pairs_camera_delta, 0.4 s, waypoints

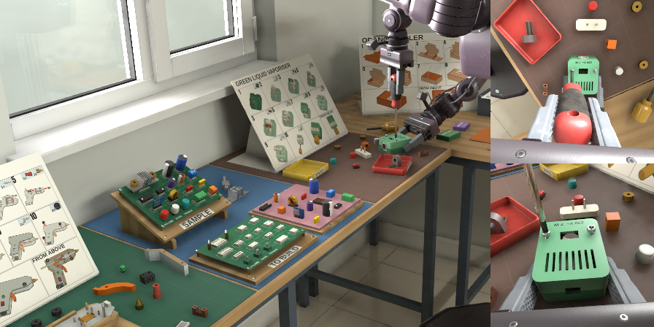R 485 -60 2099, -78 60 -17, -42 -29 86, 66. L 452 -224 1998, 6 93 35, -34 -31 89, 32. Base. Camera 1478, -6 -93 -36

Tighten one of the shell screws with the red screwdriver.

R: position x=+0 y=+0 z=+0 rotation rx=-0.1 ry=+0.0 rz=-0.1 grip=-10 | L: position x=+1 y=-5 z=-1 rotation rx=-2.0 ry=-27.4 rz=-10.3 grip=-10 | base forward=+0 left=+0 turn_left=+0.0
